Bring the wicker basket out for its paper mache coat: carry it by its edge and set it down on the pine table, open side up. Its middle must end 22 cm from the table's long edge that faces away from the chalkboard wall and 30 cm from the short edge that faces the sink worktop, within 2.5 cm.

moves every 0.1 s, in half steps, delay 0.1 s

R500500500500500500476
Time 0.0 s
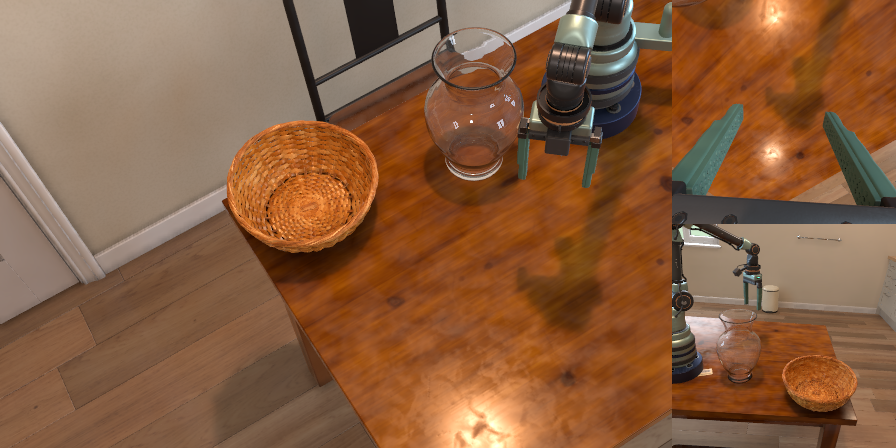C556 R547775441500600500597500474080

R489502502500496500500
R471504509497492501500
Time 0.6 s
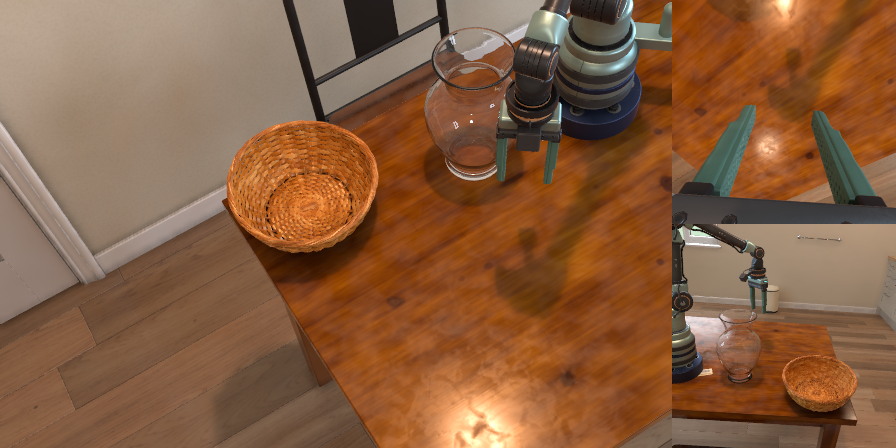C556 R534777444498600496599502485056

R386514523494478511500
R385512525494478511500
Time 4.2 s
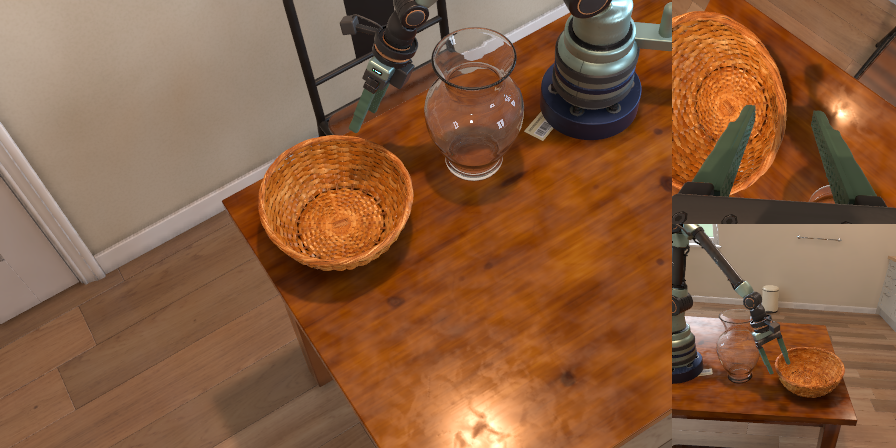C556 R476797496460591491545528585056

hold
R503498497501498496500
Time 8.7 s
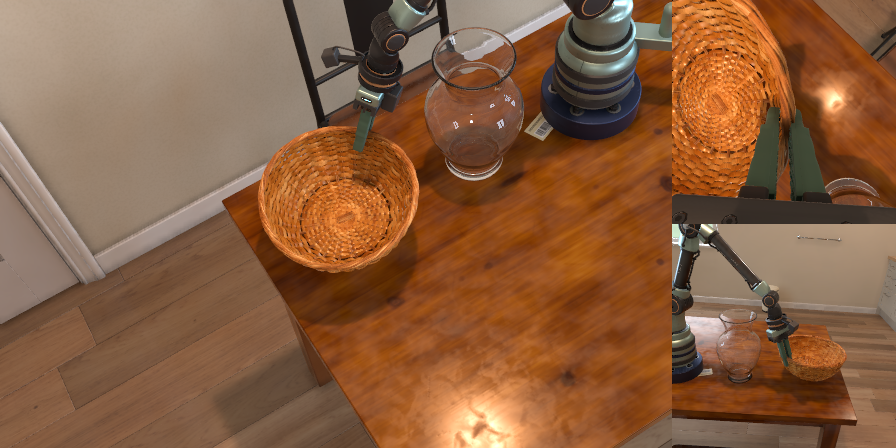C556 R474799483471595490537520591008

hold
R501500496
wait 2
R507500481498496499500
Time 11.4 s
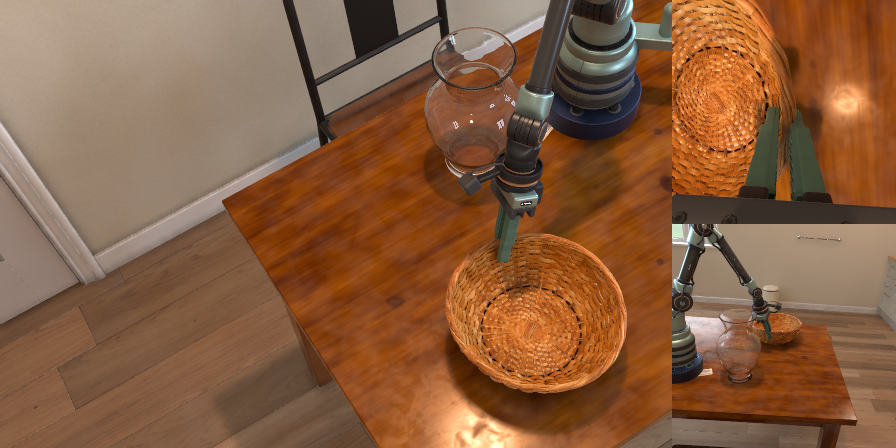C556 R528813431484594471471523593009

R485510512507500498500
hold
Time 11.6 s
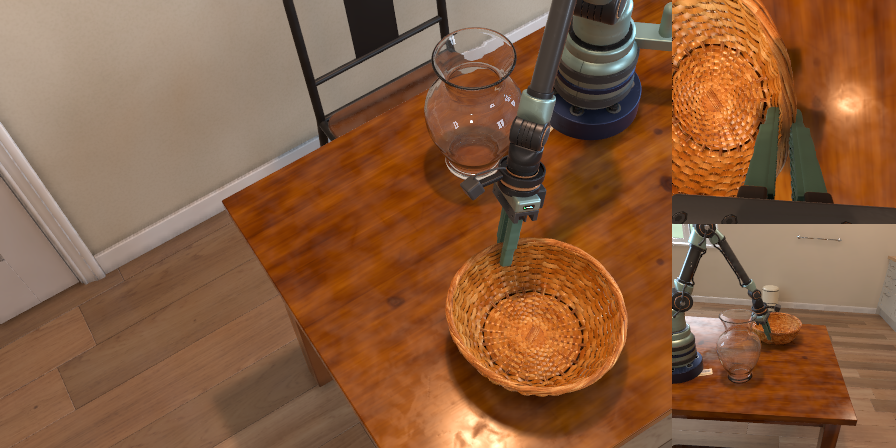C556 R528814431484594471471524593009

R482506515
R500500500500500500500
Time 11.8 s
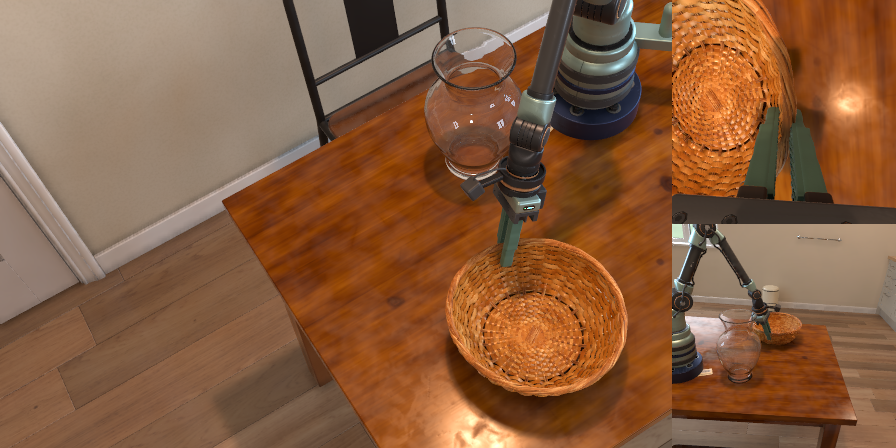C556 R528814431484594471471524593009

hold
hold
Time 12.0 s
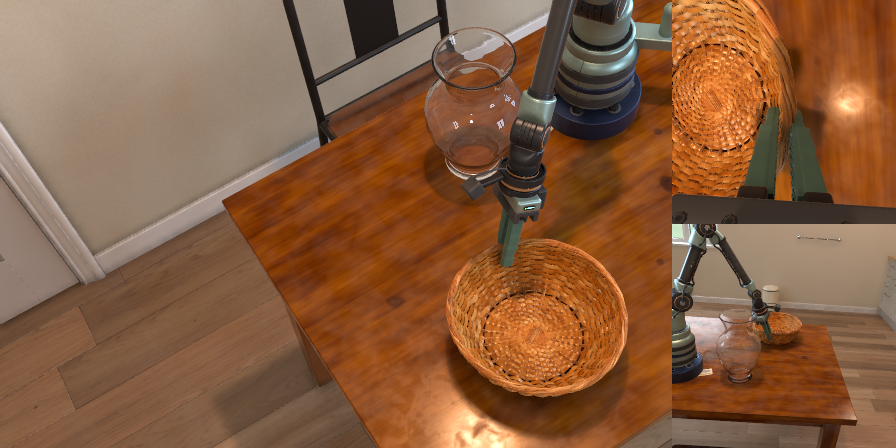C556 R529814430484594470471524592009

hold
hold
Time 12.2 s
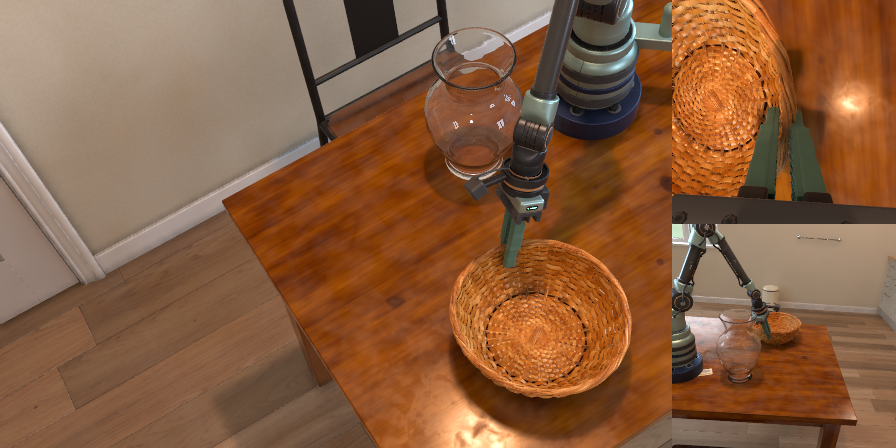C556 R529814430484594470471525592009

R500500500500500500500
hold
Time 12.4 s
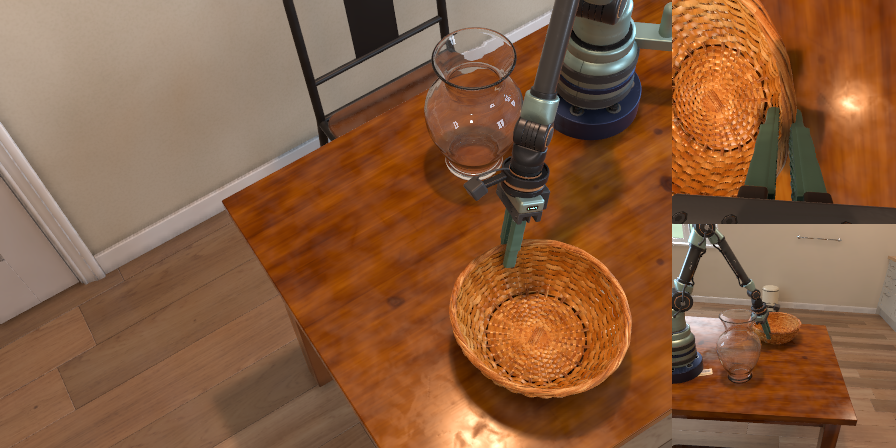C556 R529814430484594470471525592009

hold
hold
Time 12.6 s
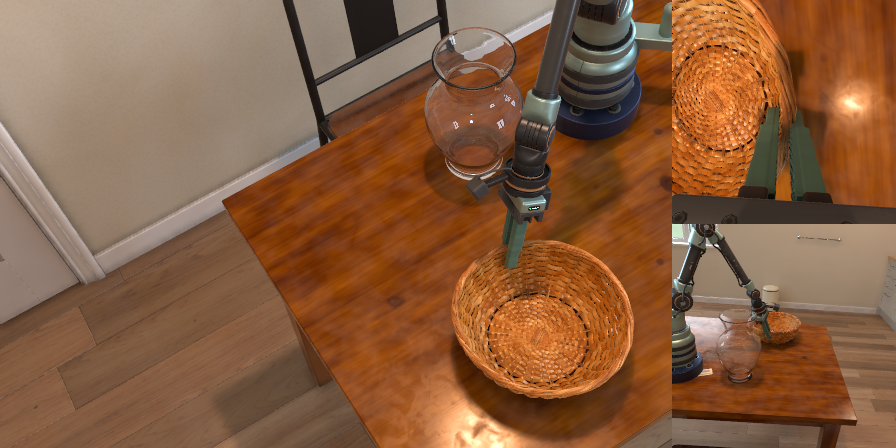C556 R530813429483594469471526592009

hold
R494502504502498501537
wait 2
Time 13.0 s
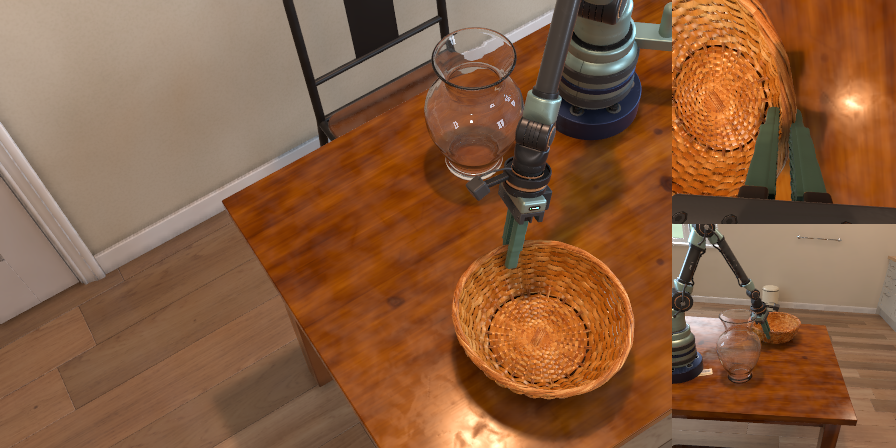C556 R530813429483593469471526592009

hold
hold
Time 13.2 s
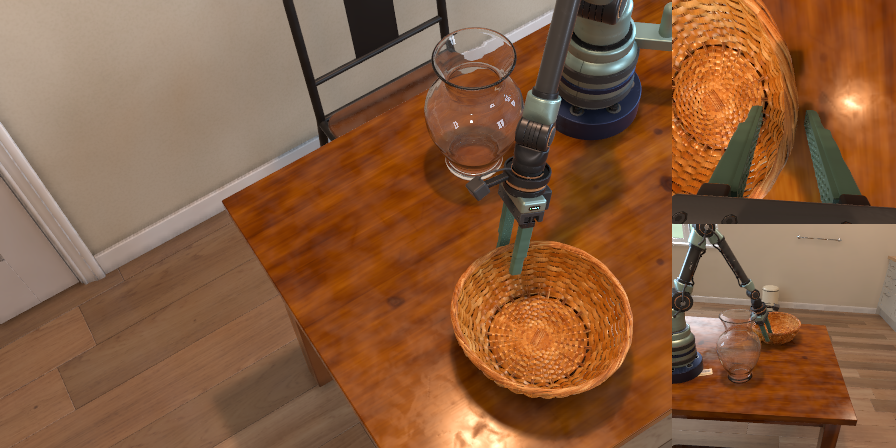C556 R530814430484594469471525592046

hold
R497498501500500500510
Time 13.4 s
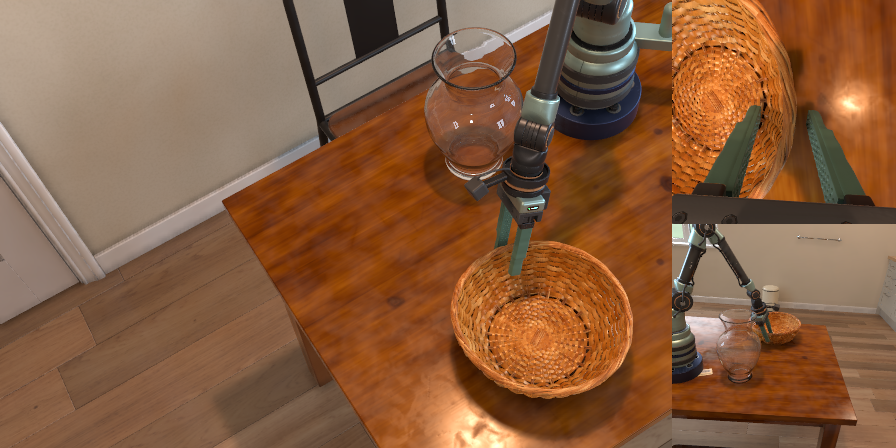C556 R529814430484594469471525592046

R491490514507500498500
R482476527510500497500
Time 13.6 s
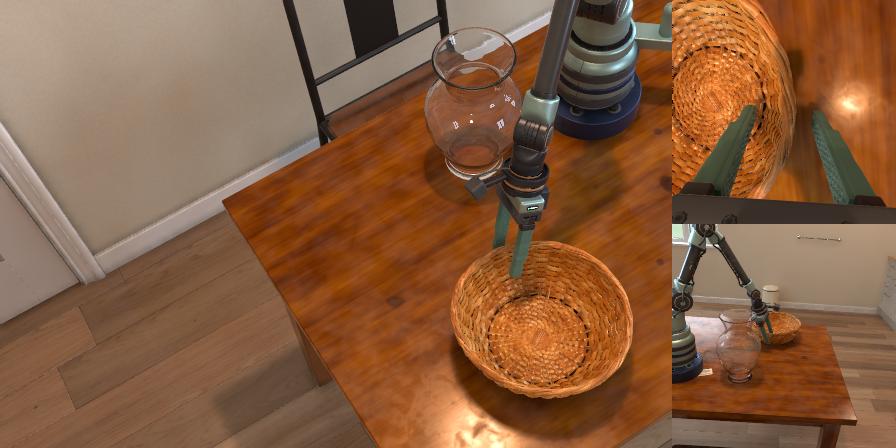C556 R529813430484594470471525592056

R489450532506500500500
R502428530
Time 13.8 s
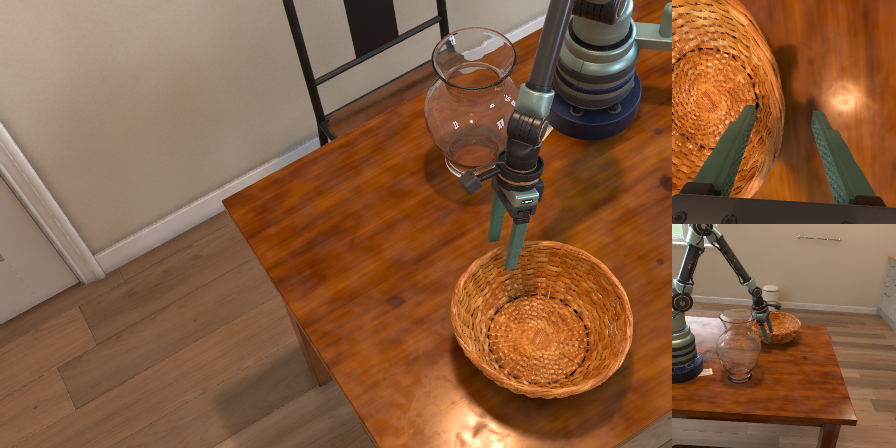C556 R527810433484595473471521593056

R508418524
R508416518
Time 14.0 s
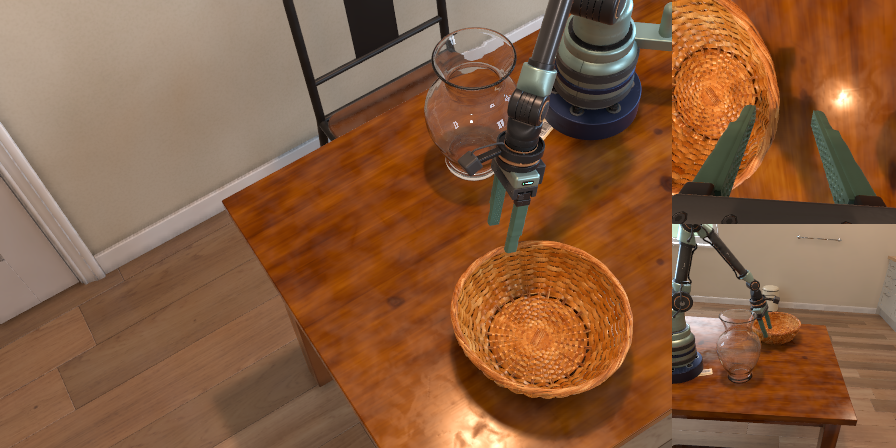C556 R528802436484595473471521593056

R505430510
R503450503
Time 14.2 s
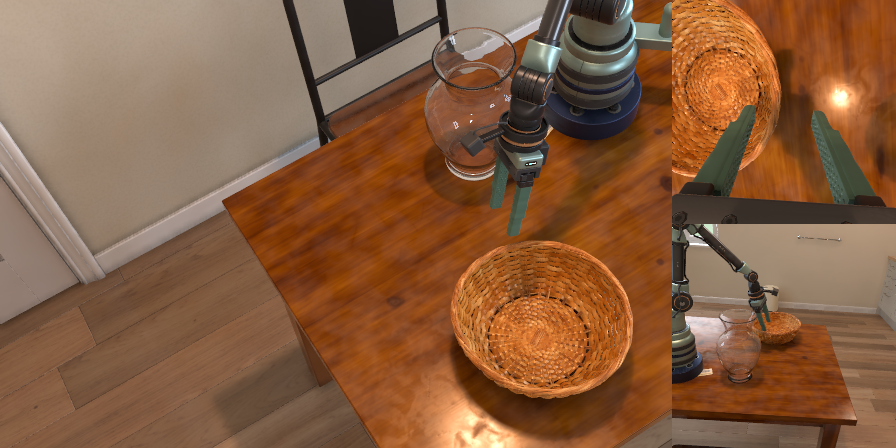C556 R529793438484595473471521593056

R500474500
R500490500
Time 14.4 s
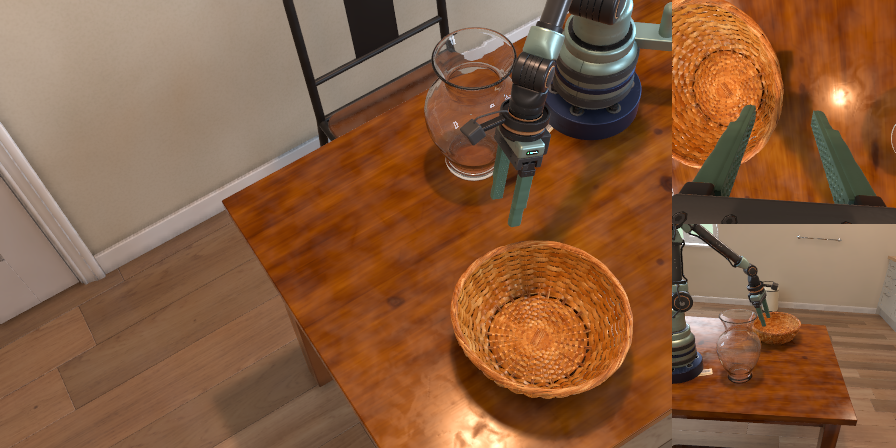C556 R529789438484595473471521593056

hold
hold
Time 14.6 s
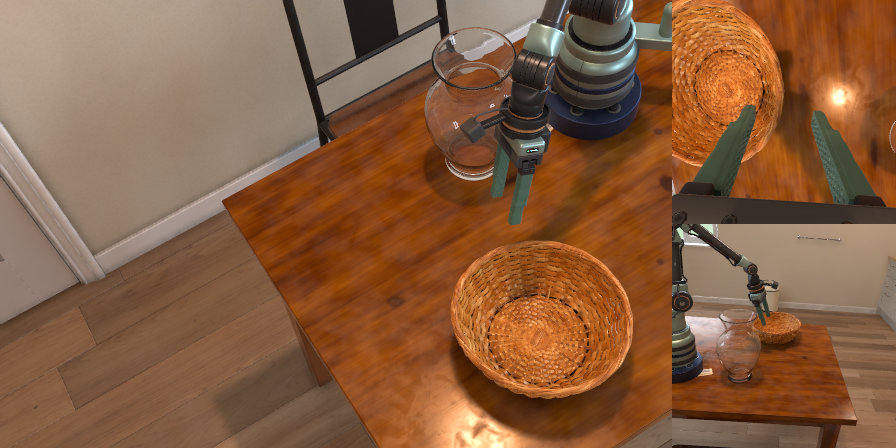C556 R529788438484595474471521593056

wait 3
R499500502
hold
hold
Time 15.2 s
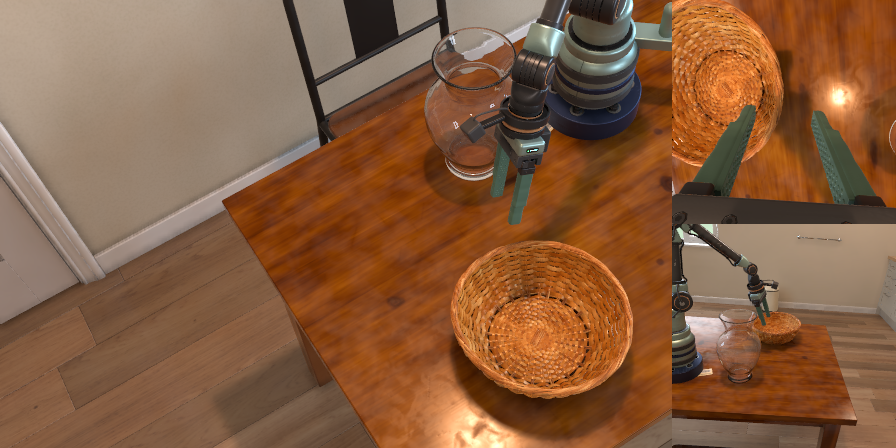C556 R529788438484595474471521593056

hold
R502516494495498502500
R503532486490498505500
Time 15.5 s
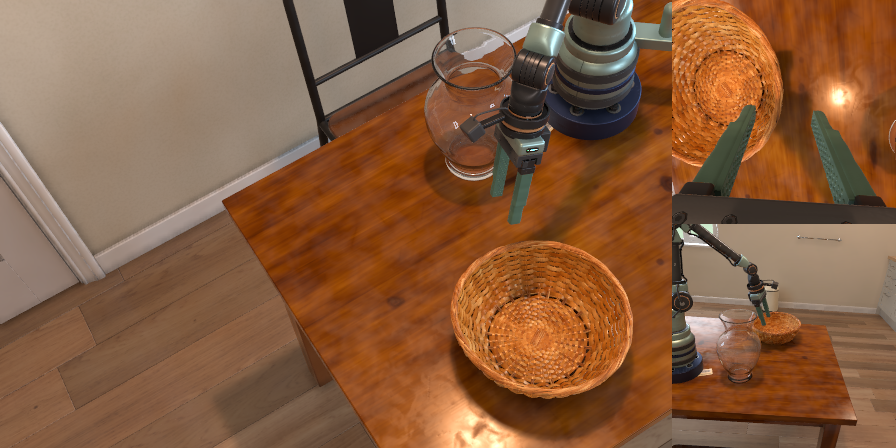C556 R529788438484595473471521593056

R505550481487496508500
R504560476484496509500
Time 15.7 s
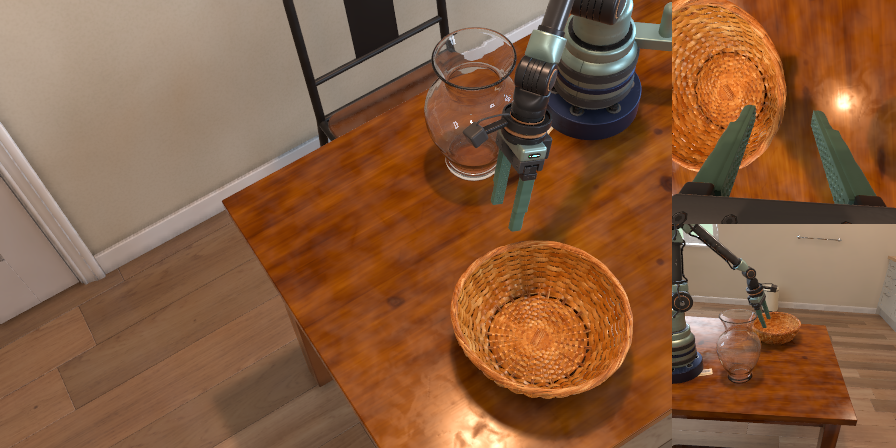C556 R529793436482593469469524592056

R501566473487496508500
R495566473490498505500
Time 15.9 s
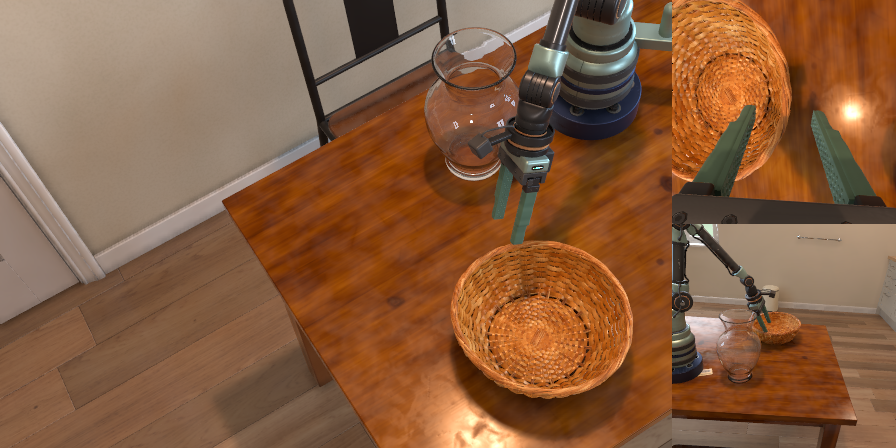C556 R529801433479590463466529590056

R492560476
R489550477497500501488
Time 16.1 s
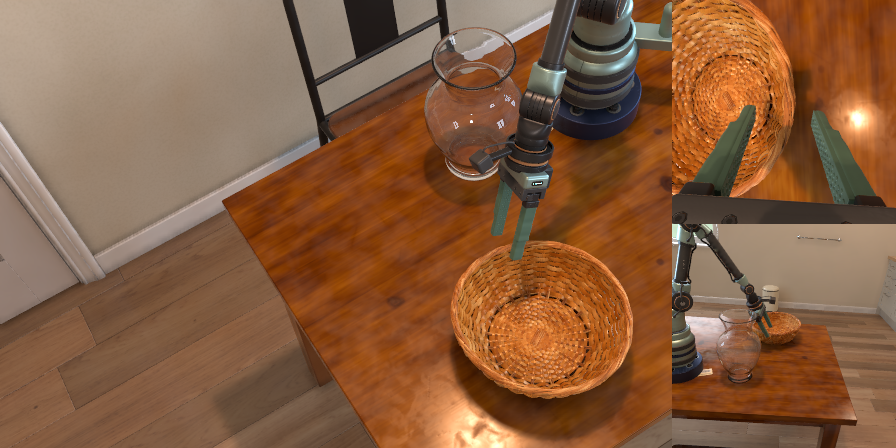C556 R529806431478590461466530589056

R490538480
R492528487
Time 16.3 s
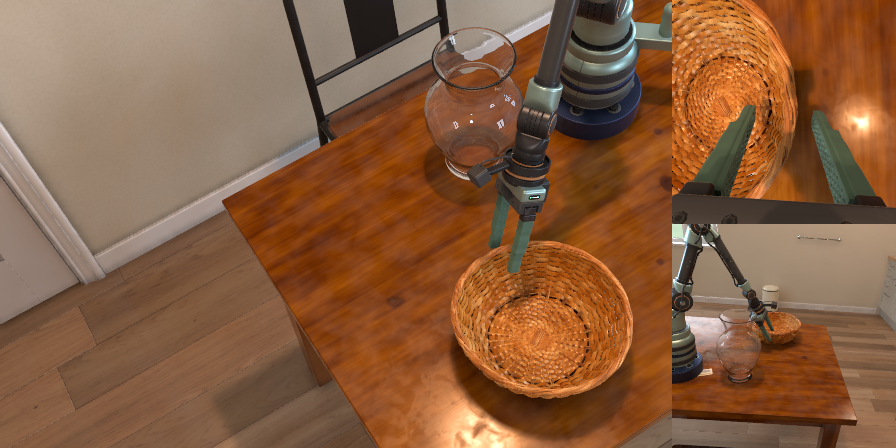C556 R528811429478589461466531589056

R496516492
hold
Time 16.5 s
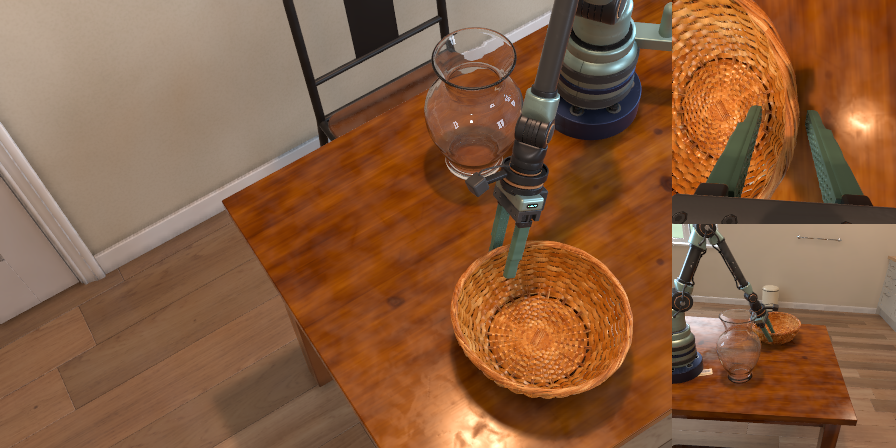C556 R527814428478589461466531589044

hold
R500498500500500500460
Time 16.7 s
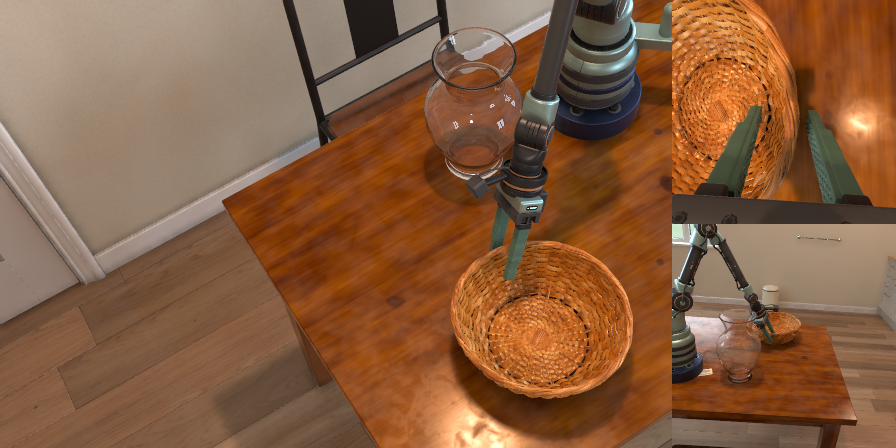C556 R527814428478589460466531589044

R500500500500500500460
R500500500500500500486
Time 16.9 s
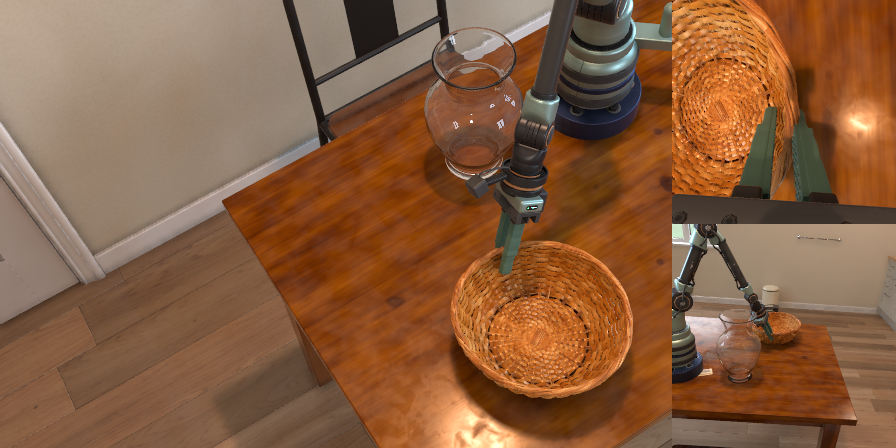C556 R527814428478589460466531589008

hold
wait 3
R499486502
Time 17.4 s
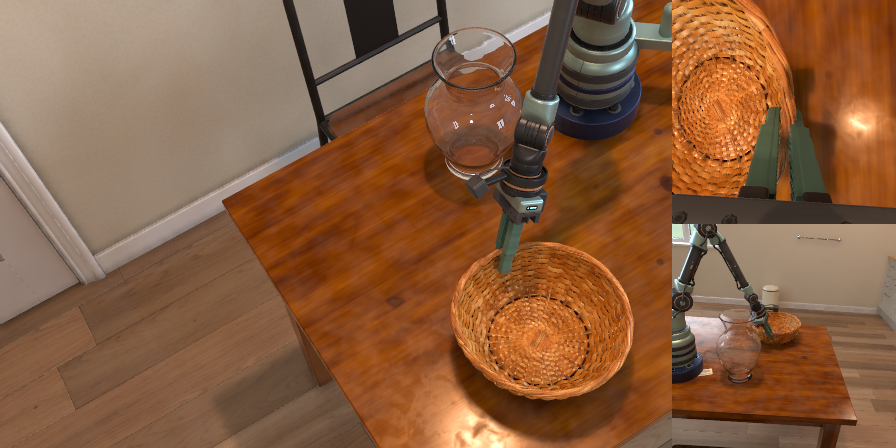C556 R527814428478589461466531589008

R497476508500502500500
R493486519500506500500
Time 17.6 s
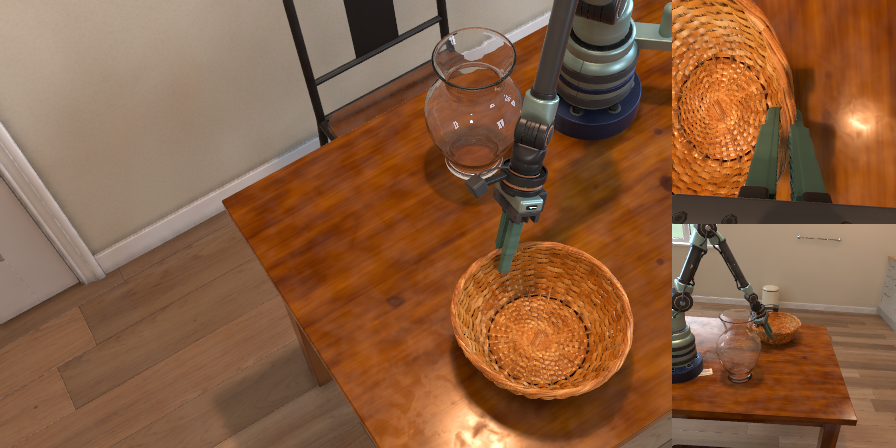C556 R527813428478589461466531589008

R490502528498508499500
R492514523498506499500
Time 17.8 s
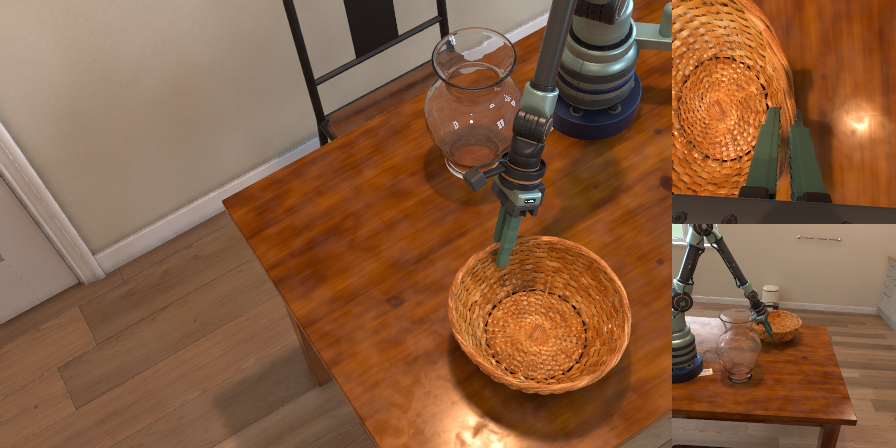C556 R526811430478589461467530589008

R497516509
R500512500
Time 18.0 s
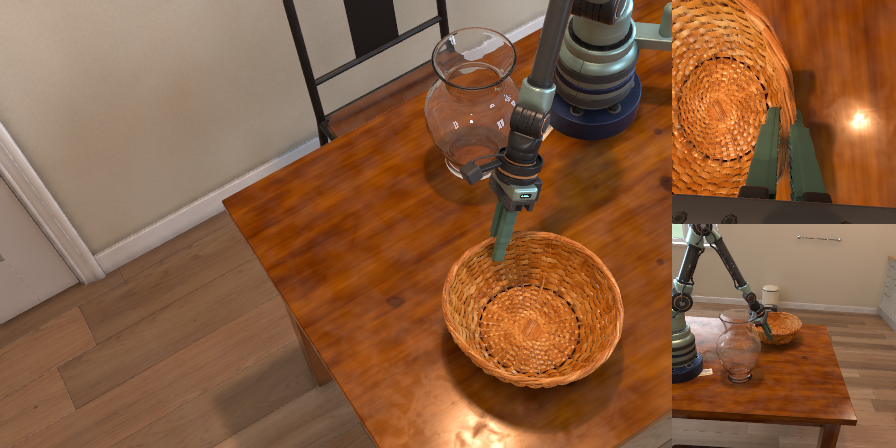C556 R525813432477589461469531590008

R503504499
hold
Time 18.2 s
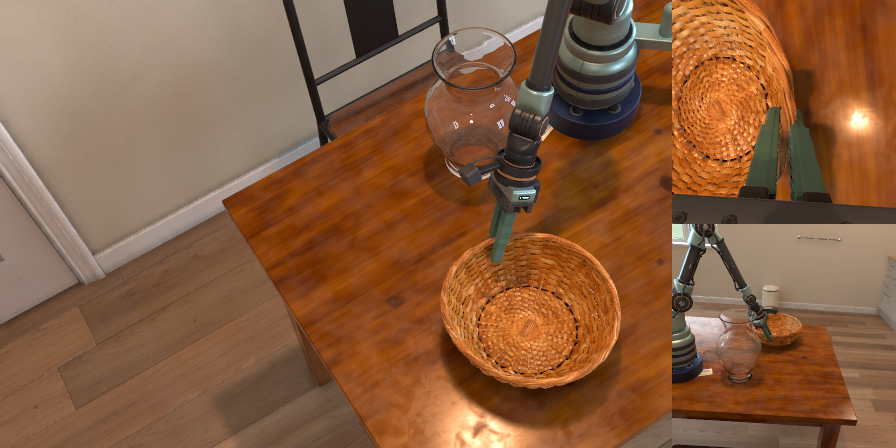C556 R525814433476589461470531590008

hold
R501500498500500500538
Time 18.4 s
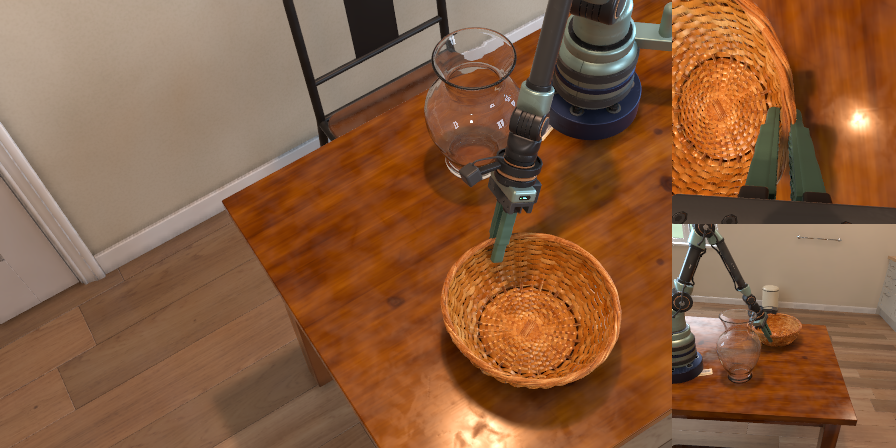C556 R525814433476589462470531590008

hold
hold
hold
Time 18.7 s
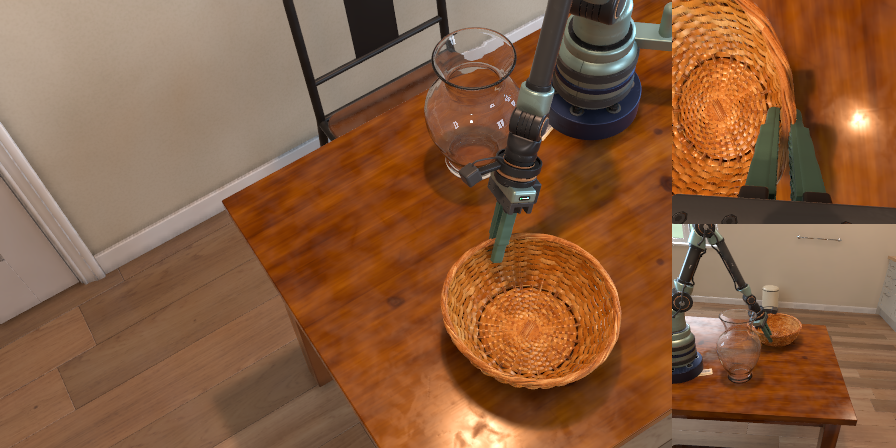C556 R525814433476589462469531590020

hold
hold
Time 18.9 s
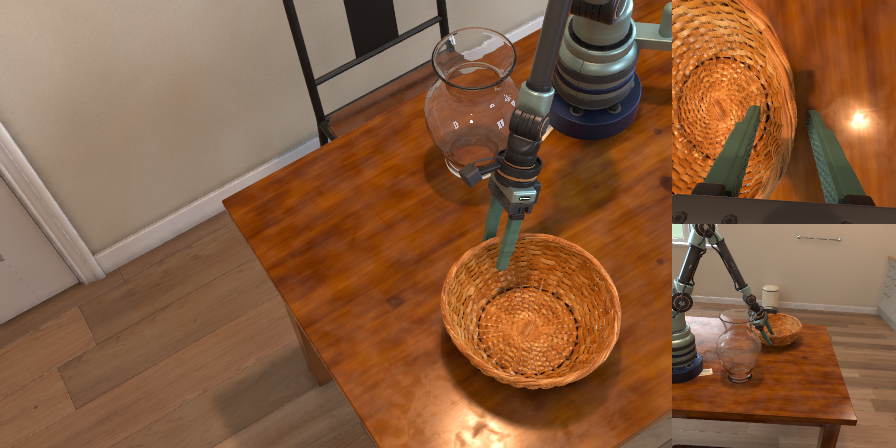C556 R525814433477589461470531590046

R502498501500500500510
R505486508
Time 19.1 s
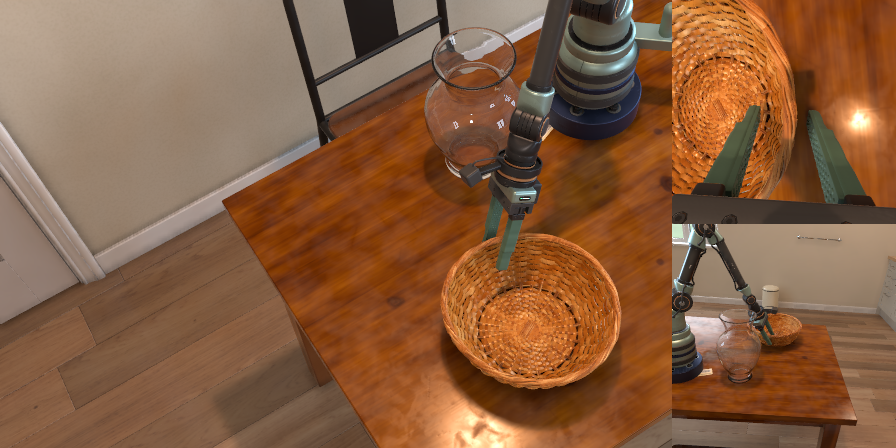C556 R525814433477589461470531590046

R509468516
R515444524
